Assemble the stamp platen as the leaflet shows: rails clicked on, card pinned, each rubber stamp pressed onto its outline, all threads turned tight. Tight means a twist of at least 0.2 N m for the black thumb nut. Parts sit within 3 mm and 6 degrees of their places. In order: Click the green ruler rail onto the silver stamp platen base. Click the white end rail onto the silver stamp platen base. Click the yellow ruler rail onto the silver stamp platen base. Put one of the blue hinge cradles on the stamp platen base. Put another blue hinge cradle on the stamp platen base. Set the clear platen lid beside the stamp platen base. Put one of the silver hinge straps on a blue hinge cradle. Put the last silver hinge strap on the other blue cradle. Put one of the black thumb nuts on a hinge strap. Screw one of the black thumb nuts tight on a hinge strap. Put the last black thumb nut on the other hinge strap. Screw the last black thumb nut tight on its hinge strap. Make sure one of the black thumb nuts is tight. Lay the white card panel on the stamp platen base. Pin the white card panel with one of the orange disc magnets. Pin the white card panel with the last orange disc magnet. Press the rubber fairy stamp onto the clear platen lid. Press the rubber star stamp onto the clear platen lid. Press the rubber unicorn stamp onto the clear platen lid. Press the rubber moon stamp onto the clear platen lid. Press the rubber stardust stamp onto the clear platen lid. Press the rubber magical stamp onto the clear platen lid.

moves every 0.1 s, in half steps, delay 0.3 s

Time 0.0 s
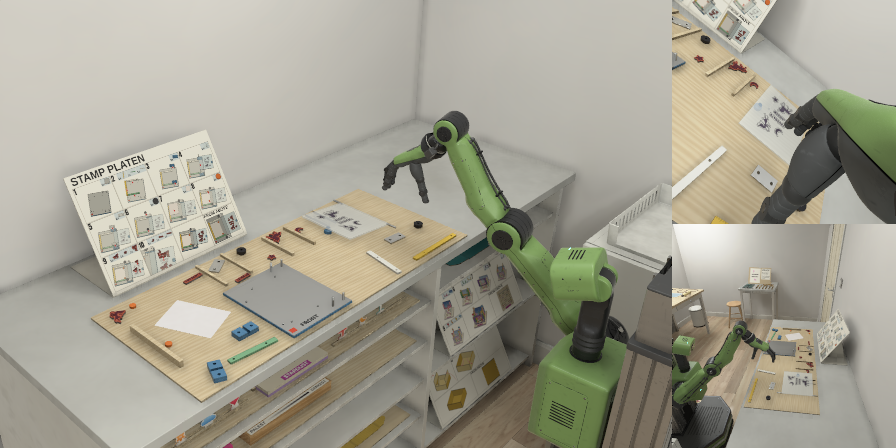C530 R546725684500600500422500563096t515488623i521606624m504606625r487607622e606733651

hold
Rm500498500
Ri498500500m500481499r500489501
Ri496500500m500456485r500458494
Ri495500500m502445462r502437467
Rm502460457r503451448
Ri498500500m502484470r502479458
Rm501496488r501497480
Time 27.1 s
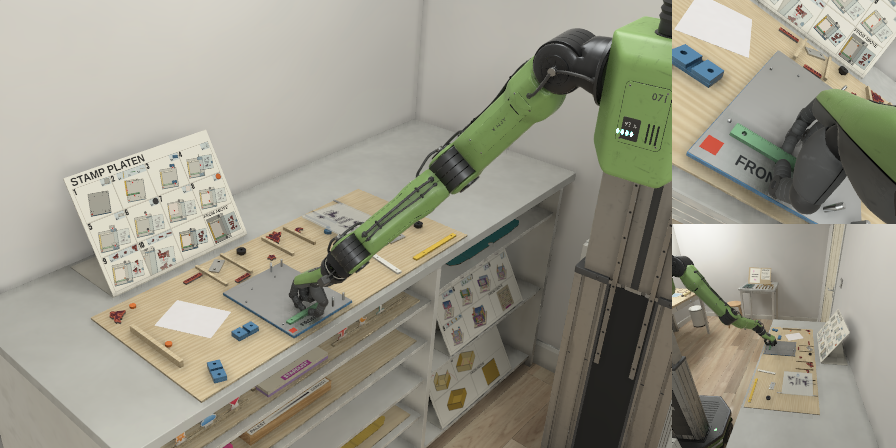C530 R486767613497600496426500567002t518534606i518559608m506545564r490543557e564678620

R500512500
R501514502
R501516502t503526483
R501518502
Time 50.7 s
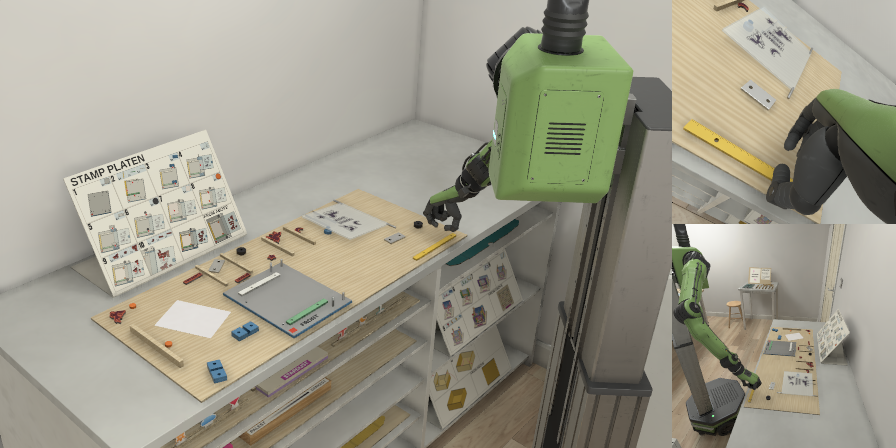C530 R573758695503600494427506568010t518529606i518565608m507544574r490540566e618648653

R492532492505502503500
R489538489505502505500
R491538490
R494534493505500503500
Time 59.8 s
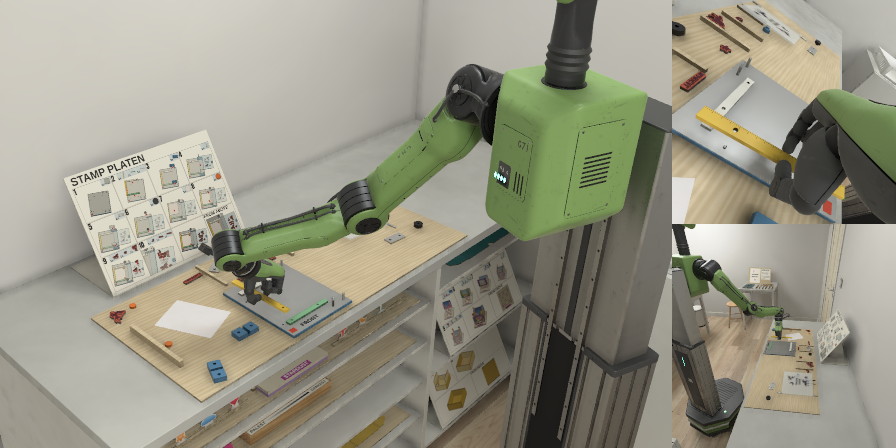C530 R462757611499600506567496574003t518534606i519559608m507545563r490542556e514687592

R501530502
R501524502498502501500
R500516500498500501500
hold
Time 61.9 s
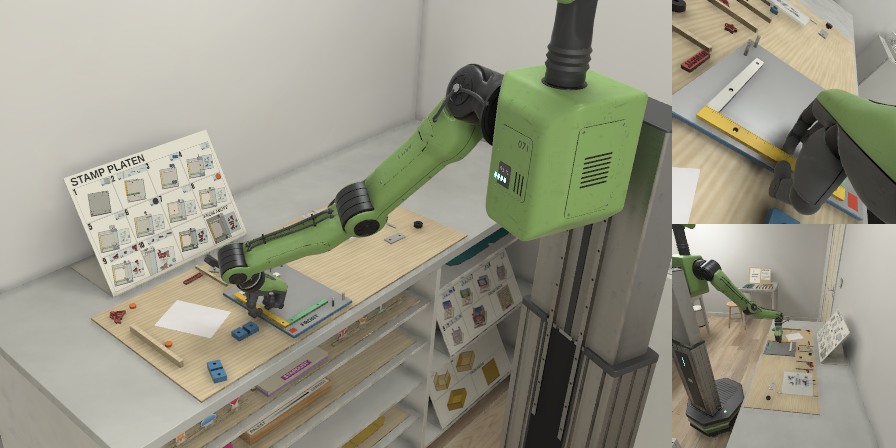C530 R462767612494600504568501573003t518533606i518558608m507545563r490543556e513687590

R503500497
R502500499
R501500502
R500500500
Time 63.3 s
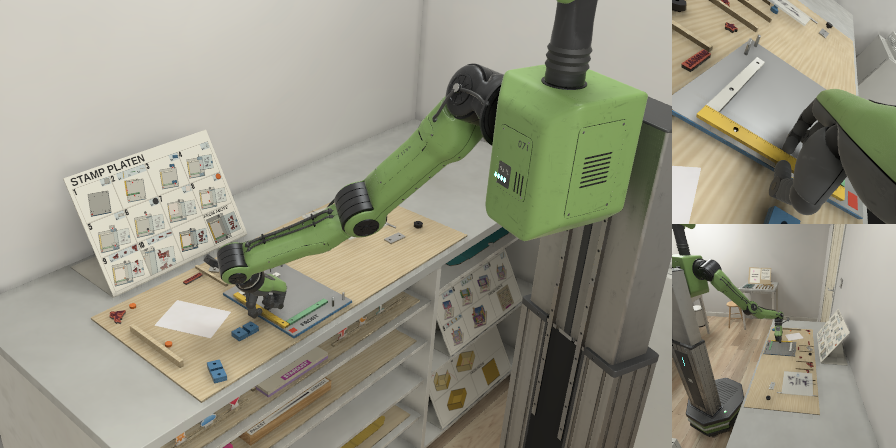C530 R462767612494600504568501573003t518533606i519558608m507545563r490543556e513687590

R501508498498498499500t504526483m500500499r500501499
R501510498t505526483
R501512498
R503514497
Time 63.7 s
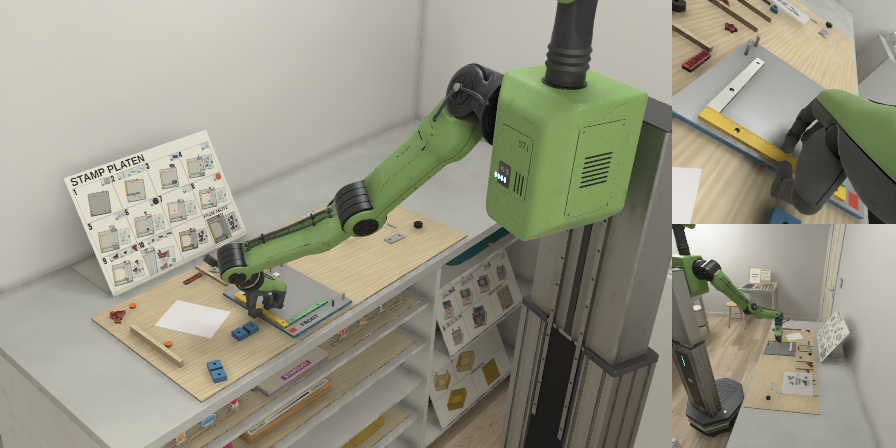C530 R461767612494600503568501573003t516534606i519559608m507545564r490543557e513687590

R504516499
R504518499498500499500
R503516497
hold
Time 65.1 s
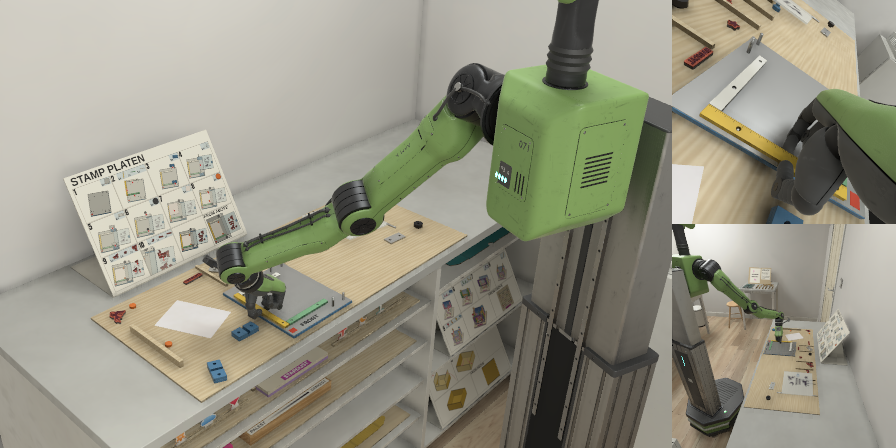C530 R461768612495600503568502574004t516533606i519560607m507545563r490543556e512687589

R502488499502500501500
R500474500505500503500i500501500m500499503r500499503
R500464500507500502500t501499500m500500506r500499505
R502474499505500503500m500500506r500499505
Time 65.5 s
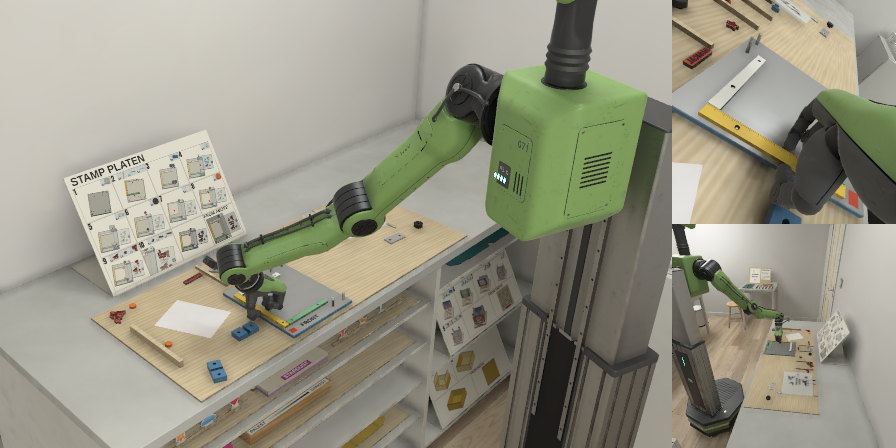C530 R461767611495600503568501574009t516530606i518564608m507545563r490543556e513687590

Rm500500506r500499505
Rt501500501m500499505r500499504
Rr500499504
R500496500t500495500i499505500
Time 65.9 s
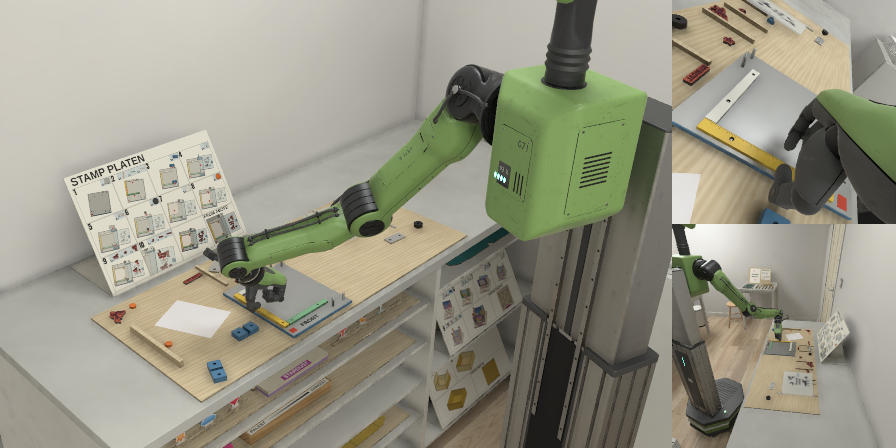C530 R462762611492599507568500574010t517529606i518564608m507544570r490542562e517689593

R501476502502498501500t500493501i499507500
R502460506504494501500
R507474525502480501500t500497500
R510498543503466503500m500500501
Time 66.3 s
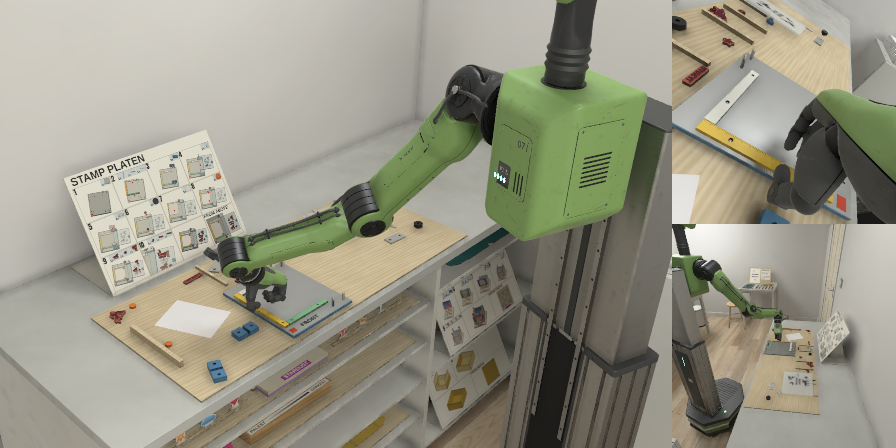C530 R461761612492599507568500574013t517527606i517567608m507543574r490541566e518689594

R511510553503458503500
R511512553502456501500
R511510547502454499500
R511506539503454497500
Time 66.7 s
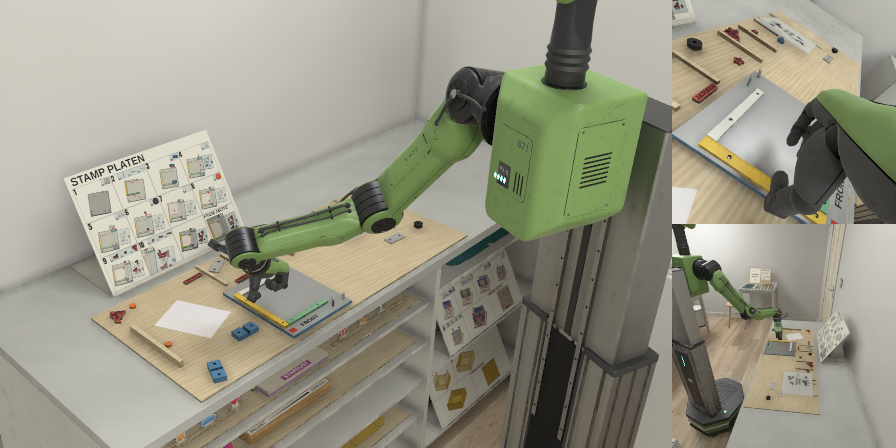C530 R463757618489599508553499585020t517522607i517571608m507543574r490541566e526691603

R513504532503454497500
R514502527503454497500
R514500521503454495500
R514498515505454495500
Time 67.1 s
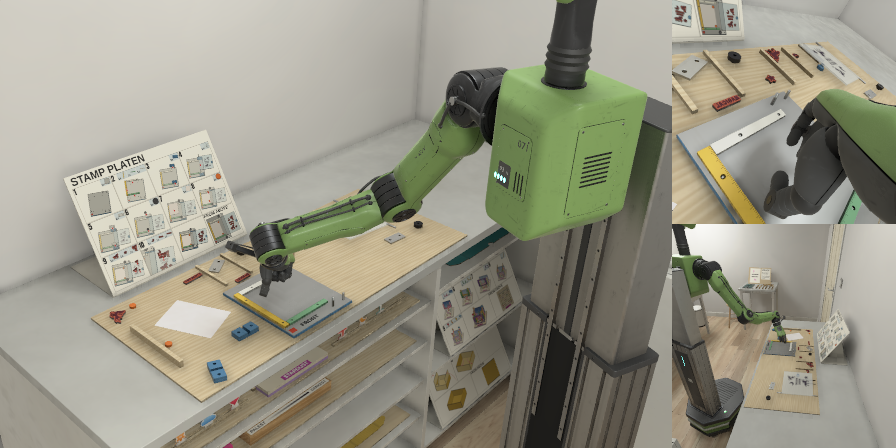C530 R465759628488599506521496598020t517522606i517571608m507543574r490541566e536690614

R517498508505454495500
R518496505504456493500
R519496501504458493500
R518498497504460493500
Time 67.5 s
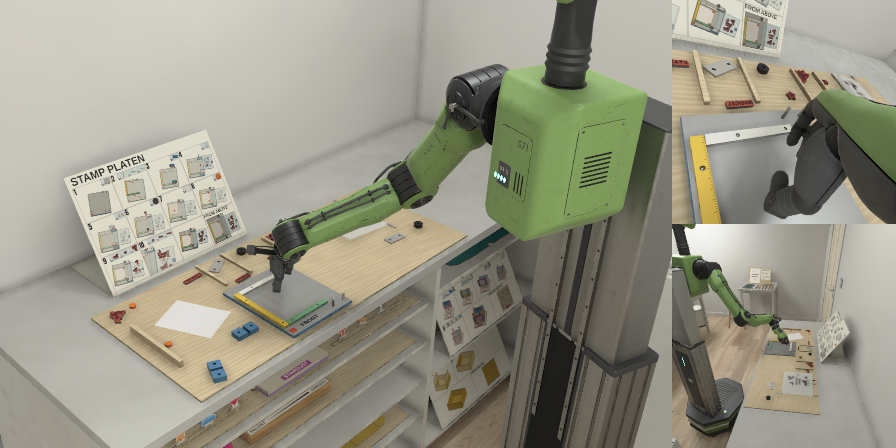C530 R468759632490599505486493599020t517522606i517571608m507543574r490541566e545686624

R515498496502466493500
R513498494501474496500
hold
R503500497499496498500
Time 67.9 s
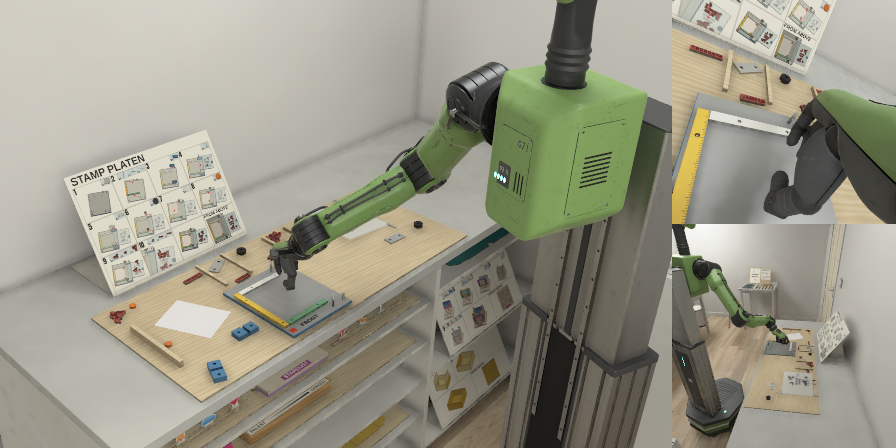C530 R473758632494600506453492588020t517522606i517571608m507543574r490541566e551681631

hold
hold
B500500502
B500500511
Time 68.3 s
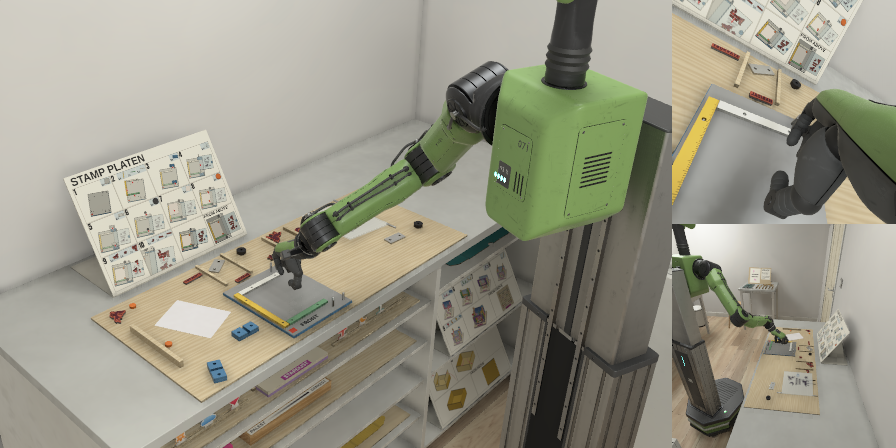C530 R474758631495600506447492585020t517522606i517571608m507543574r490541566e552680632

B500500528
R498500499500500500500 B500500545
R497500497 B500500556
B500500559
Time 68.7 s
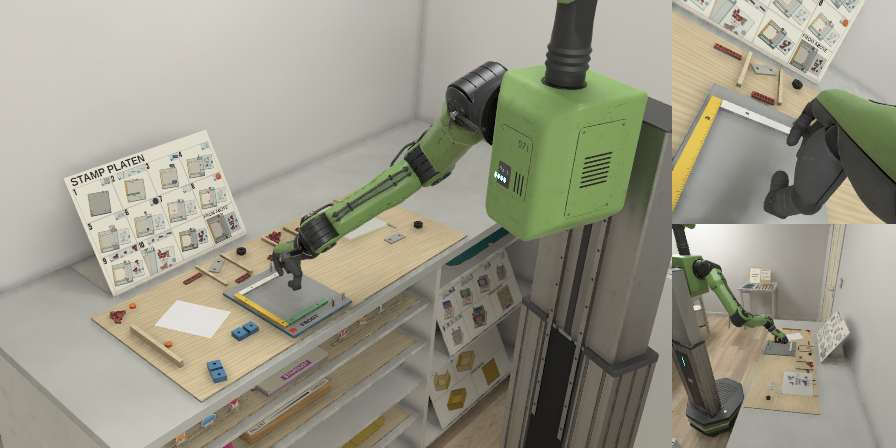C530 R472758629495600506446492584020t517522606i517571608m507543574r490541566e549680631

R499498498 B500500553
B500500540
B500500521
hold
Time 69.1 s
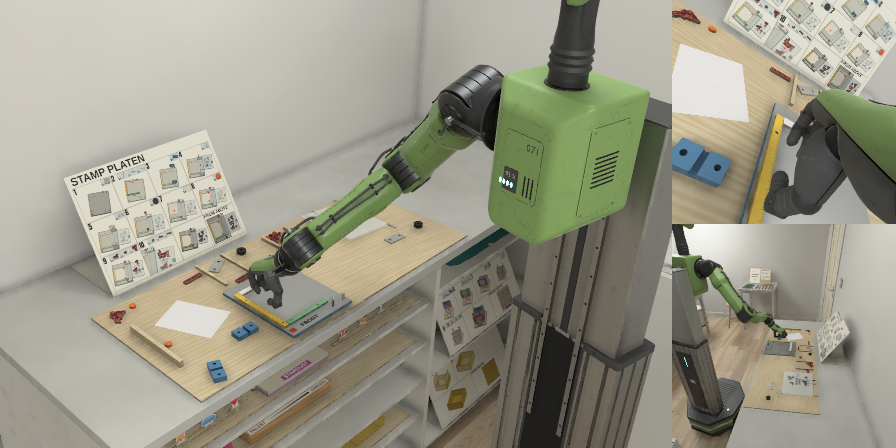C530 R459758606494600505433492574020t517522606i517571608m507543574r490541566e535680621

R503500503
hold
R500500500
hold
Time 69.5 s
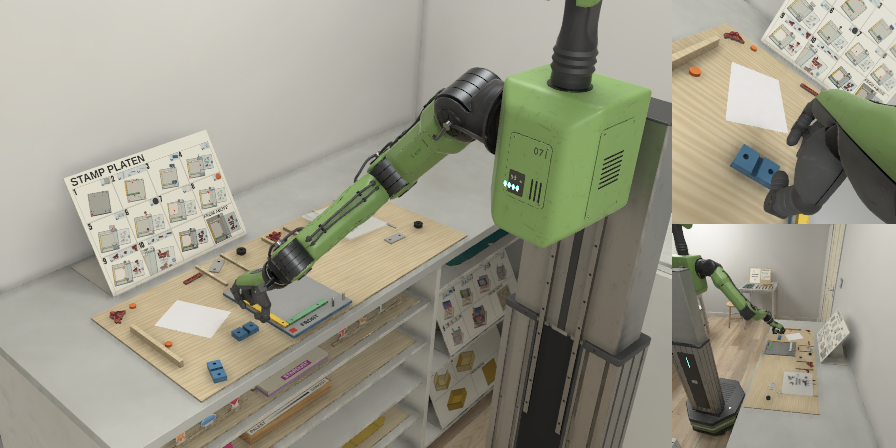C530 R455758598494600505429492570020t517522606i517571608m507543574r490541566e532680618

hold
R499502498
R495516495499500498500
R487530491496502495500
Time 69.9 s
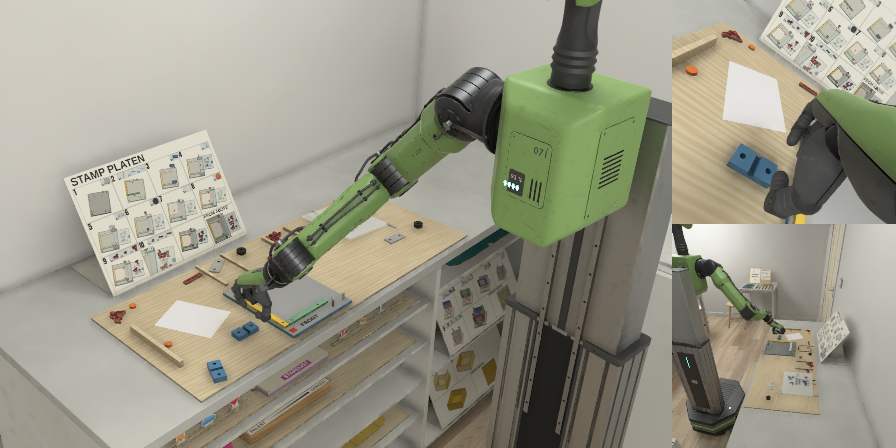C530 R456758599494600505429492570020t517522606i517571608m507543574r490541566e532680619

R484538488496502495500
R486538487496502495500
R492532494498500494500
R498526501499500496500
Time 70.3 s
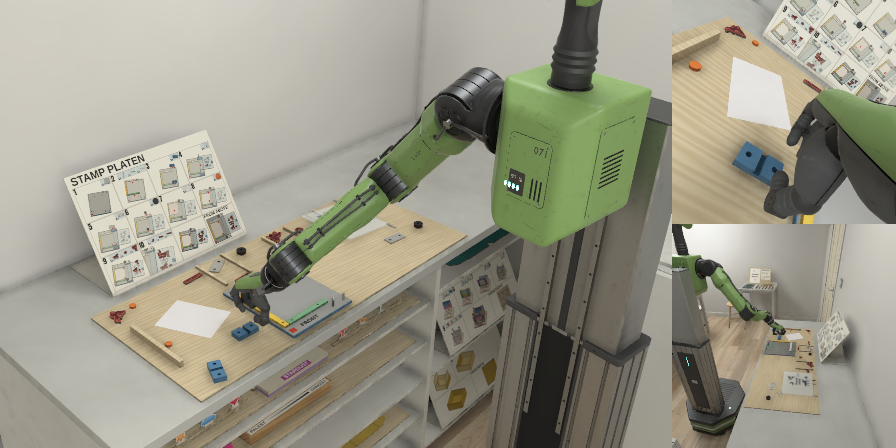C530 R454762597496600503429495571020t517522606i517571608m507543574r490541566e531684613

R501518502498500499500
R500510500
R500504500
hold
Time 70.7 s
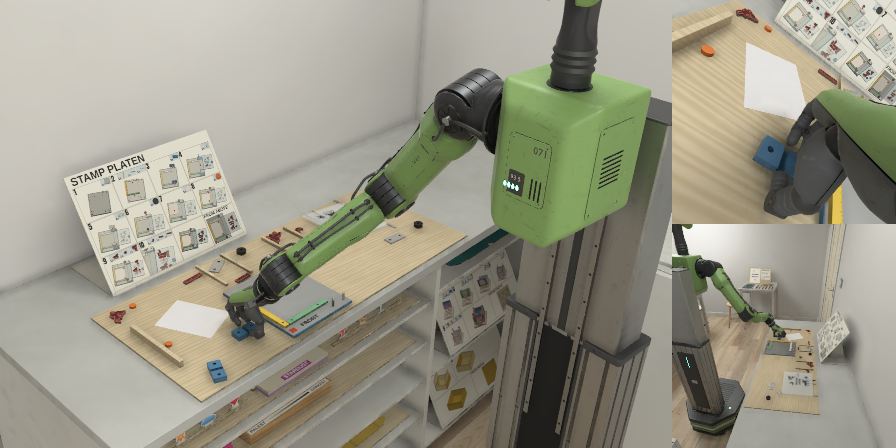C530 R453769596500600501430499571020t517522606i517571608m507543574r490541566e530688608

R500500500
hold
Rt500504500i500496500
Rt500505500i500495500
hold
Ri500495500
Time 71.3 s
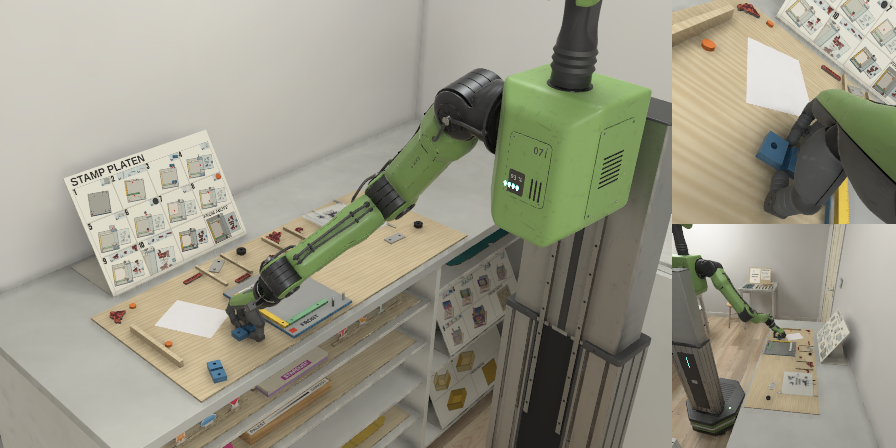C530 R453770596500600500430500571020t517522606i517571607m507543574r490541566e530688608

Rt500498500i500499500
Rt500500499i501497499m500500498r500500499
Rt500504498i501496498m500500497r500500497
Rm500500497
Rt500506498i500495498m500500497r500500497
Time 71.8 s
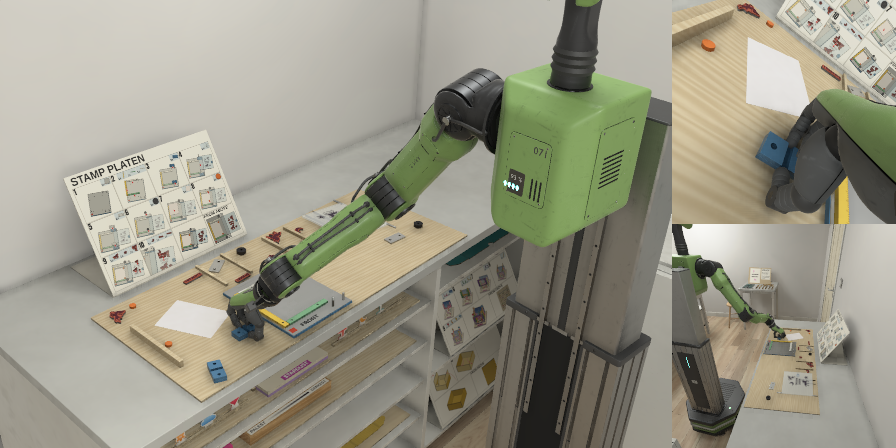C530 R453770596500600500430500571014t517525607i517566608m507543574r490541566e530688608

Rm500500497r500500497
Ri501494498m500500497
Rm500500497r500500497
hold
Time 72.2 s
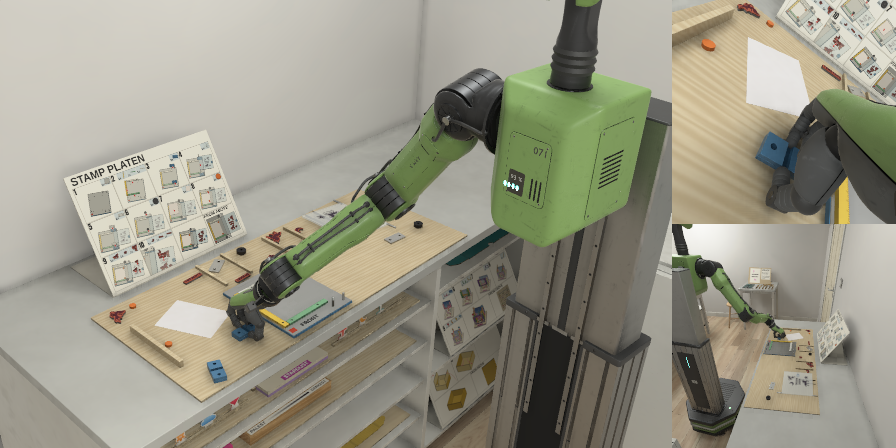C530 R453770596500600500430500571013t517527606i517566607m507543570r490541562e530688608

R500496500m500500497r500501497
R500476500502500501500
R498450499505500505500m500500497r500501498
R490432493508500506500
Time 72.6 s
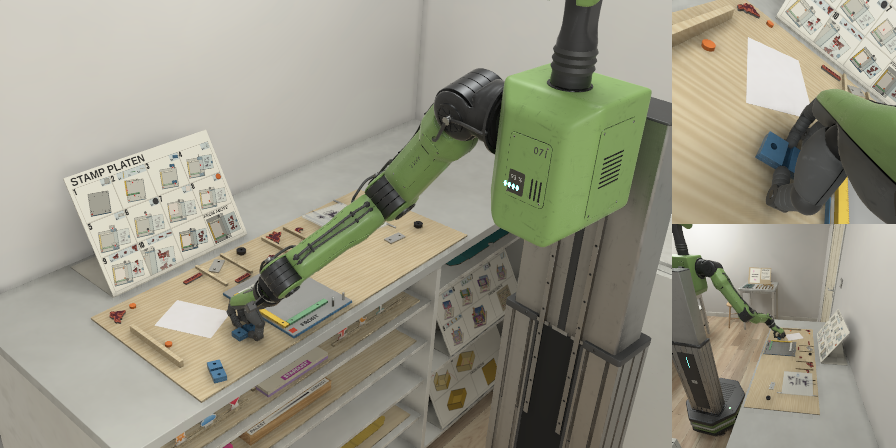C530 R453770596500600500430500571012t517527606i518566608m507543567r490541559e530688608

R479430483510498506500
R452460463506492498500t501504498m500501499r500501499
R429496445502488491500
R433510444499490488500
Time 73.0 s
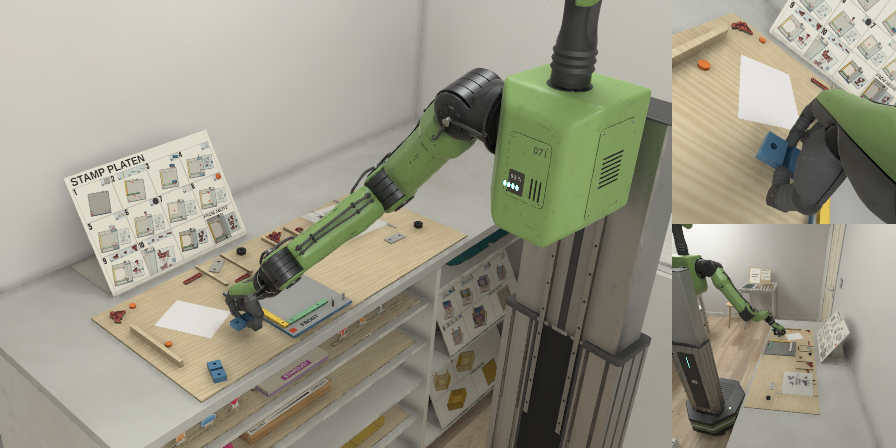C530 R451759595496600505429494571012t517527606i518566608m507543564r490542556e528684613

R452506453497490490500
R478502475
hold
hold
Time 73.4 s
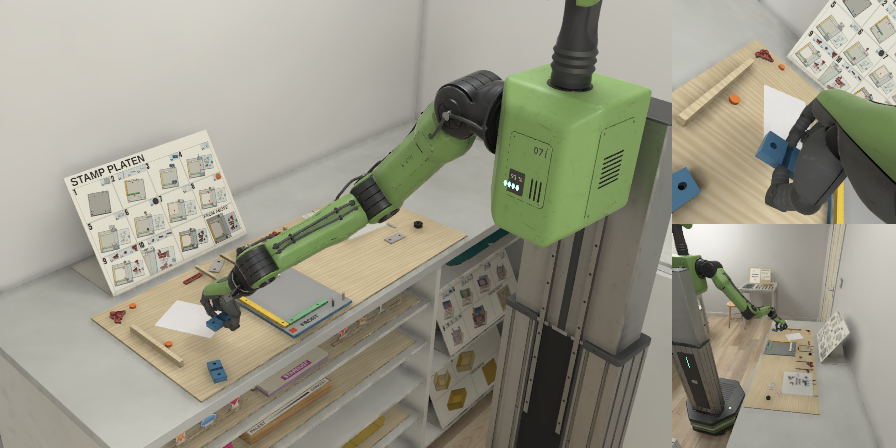C530 R438757585502600506424498565013t518527606i518566608m507544563r490543556e519688598

hold
R498500499 B500500501
B500500508
B500500522
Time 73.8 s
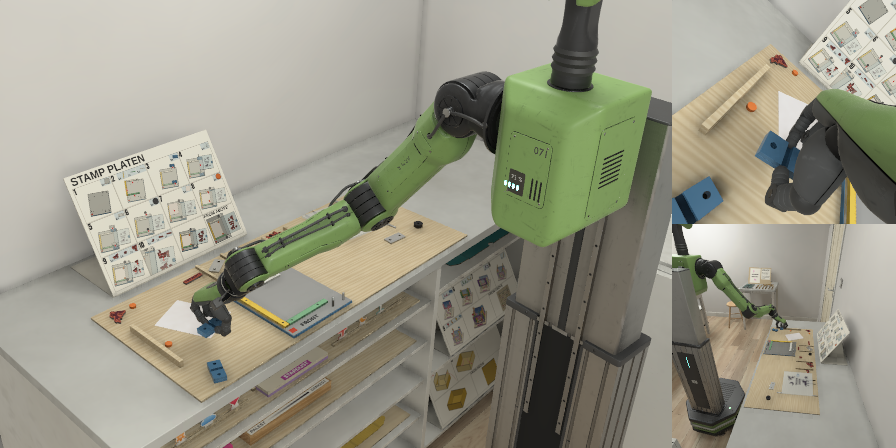C530 R437757583503600505423499564013t518527606i518566608m507544563r490543556e519688598

B500500538
B500500552
R499498496 B500500562
B500500568
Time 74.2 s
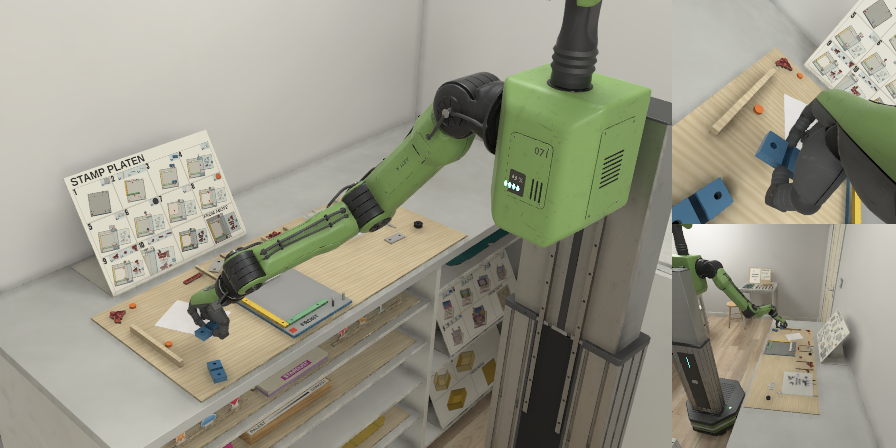C530 R435757576502600505420499561013t518527606i518566608m507544563r490543556e515688592

R501500498 B500500571
B500500570
B500500565
B500500557
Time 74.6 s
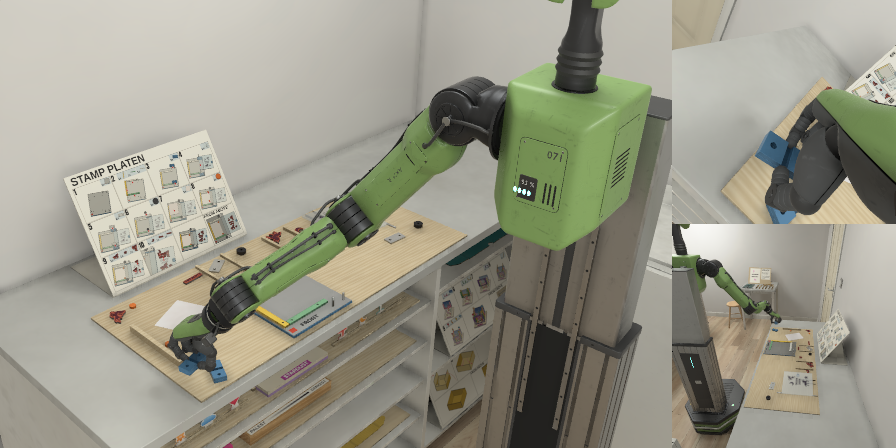C530 R431757544502600506410499544013t518527606i518566608m507544563r490543556e507688575

B500500546
R501498502 B500500532
B500500516
R499500504 B496500504
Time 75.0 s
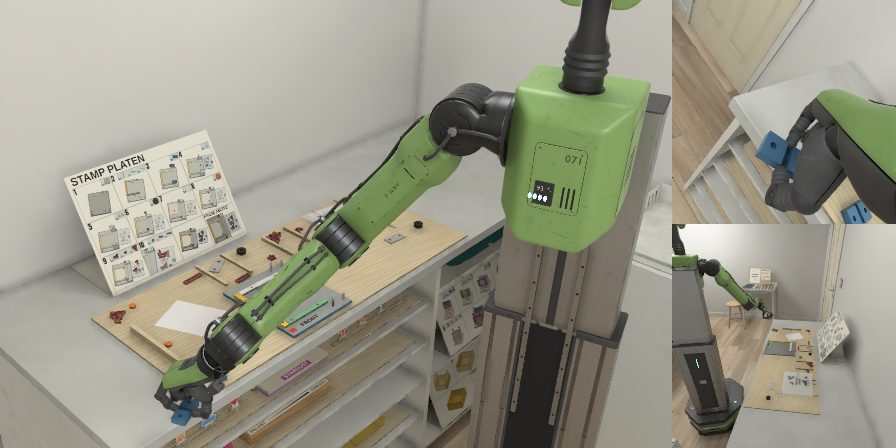C530 R434757513501600506404499527013t518527606i518566608m507544563r490543556e502689558

R499502504 B487500500
B474500499
B462500500
B452500500
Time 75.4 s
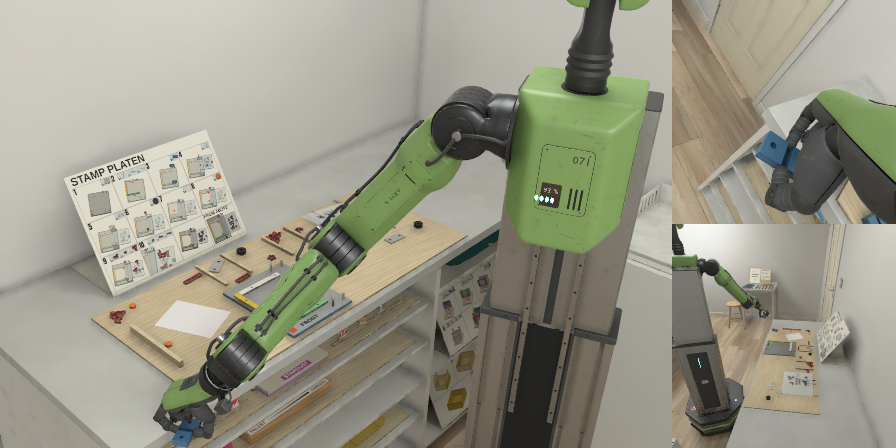C530 R435757507500600506403499523013t518527606i518566608m507544563r490543556e503688558

Rt499504498i501493497m500501500 B444500501
B438500501
B436500501
B438500501
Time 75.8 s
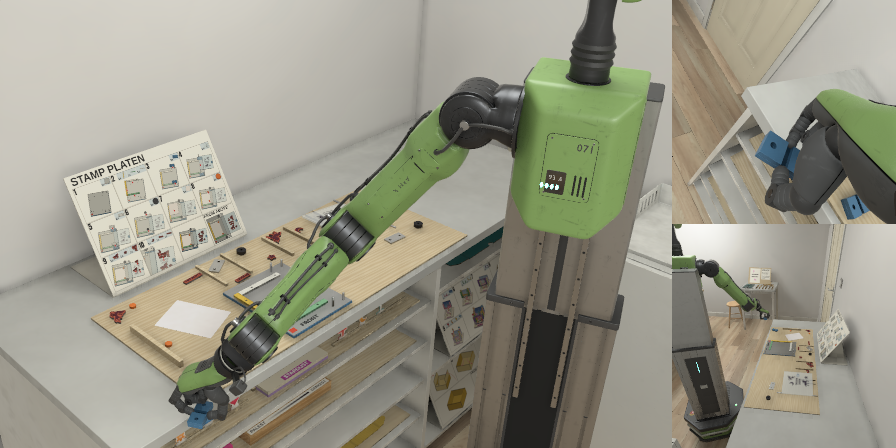C530 R442757523500600506403499523013t518527606i518566608m507544563r490543556e511688576

B442500501
B448500501
B457500501
B469500501
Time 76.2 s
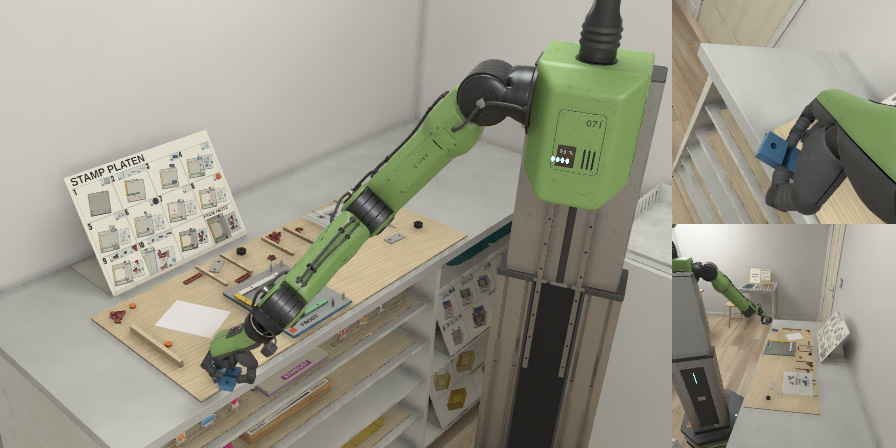C530 R453757548500600506403499522013t518527606i517566608m507545563r490543556e521688600

B481500500
hold
hold
hold
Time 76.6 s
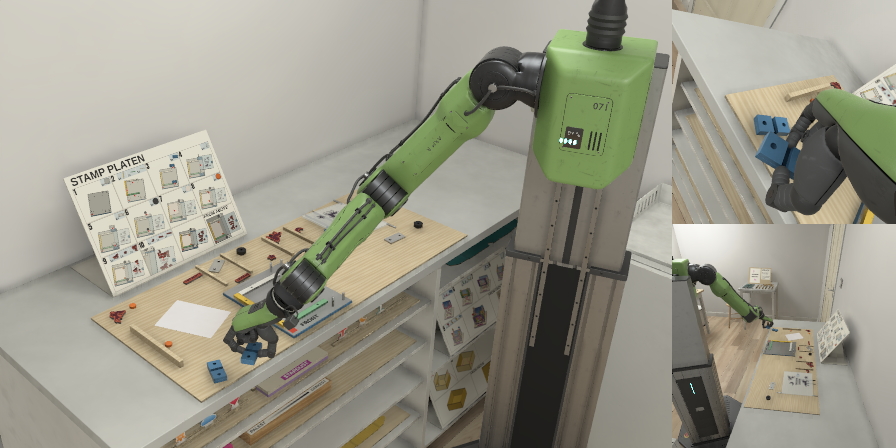C530 R460757564500600505402499522013t518527606i517566608m507545563r490543556e527688614

hold
hold
hold
hold
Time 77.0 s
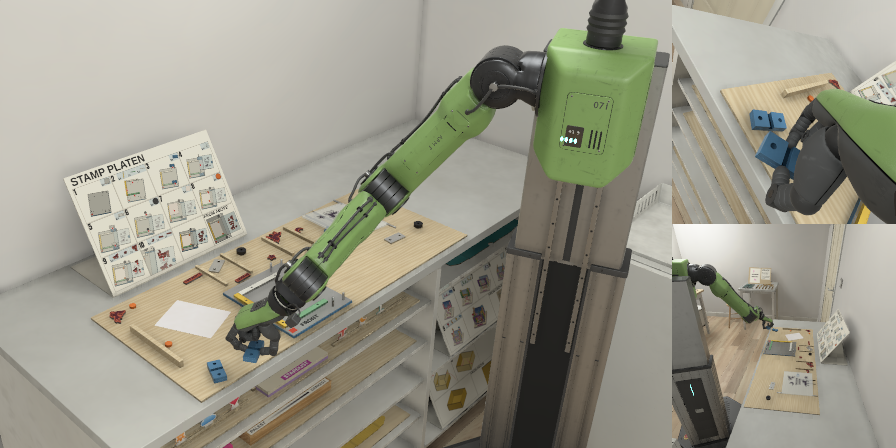C530 R460757563500600506402499522013t518527606i517566608m507545563r490543556e527688614

hold
B500500498
B500500491
B500500478
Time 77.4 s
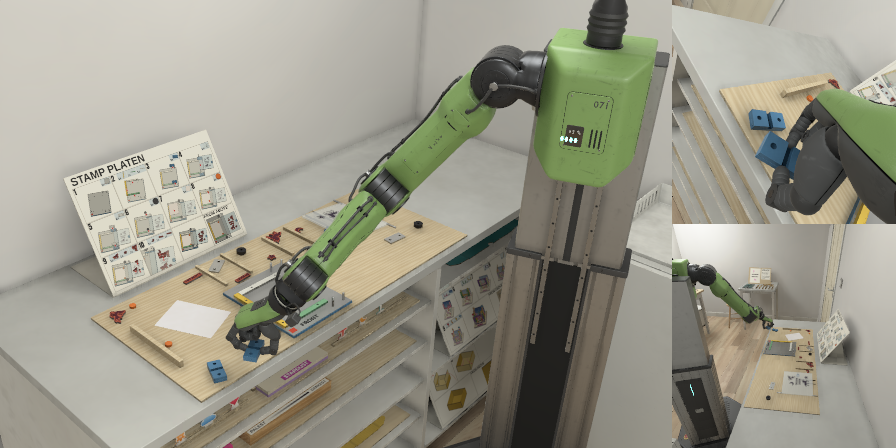C530 R460757564500600506402499522013t518527606i517566608m507545563r490543556e527688614

R501500502 B500500463
B500500451
R499500504 B500500441
B500500433
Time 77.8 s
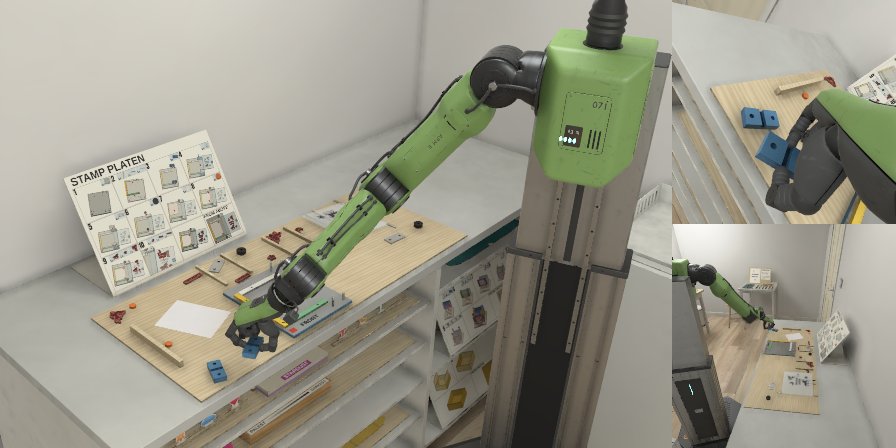C530 R459757571500600506404499526013t518527606i517566608m507545563r490543556e528688620

B500500428
B500500426
B500500426
B500500429
